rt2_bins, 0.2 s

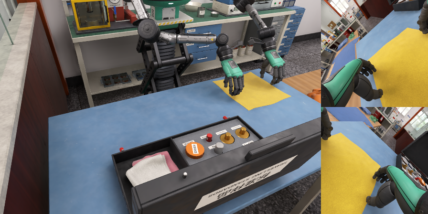R 506 101 30, 1 0 -100, 100 6 1, 55, tips 14 12 124, 21 82 125, 4 82 125, -13 83 122, -28 85 110. L 506 327 30, 2 0 -100, -100 3 -2, 55, tips 15 -12 124, 21 -82 126, 4 -82 126, -13 -82 122, -28 -85 110. Base. Camera 1114 -537 546, -72 33 -61, 41 91 1

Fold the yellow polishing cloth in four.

0 128 129 125 128 128 128 107 128 128 128 128 128 128 128 128 128 128 128 128 128 128 128 128 129 125 128 128 128 108 128 128 128 128 128 128 128 128 128 128 128 128 128 128 128 128 128 128
